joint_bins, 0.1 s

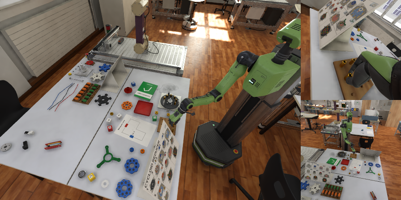R joints 23 -3 78 -65 -5, 619 -121 763, 0 0 -100, 100 9 0, 4, tips 15 32 124, 16 59 126, 6 44 74, -10 40 66. Torso joints 686. Base. Camera 1090 397 1789, -29 -61 -74, -92 40 3

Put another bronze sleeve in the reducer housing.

128 128 131 125 128 0 128 129 128 128 127 127 128 128 128 128 128 128 128 128 128 128
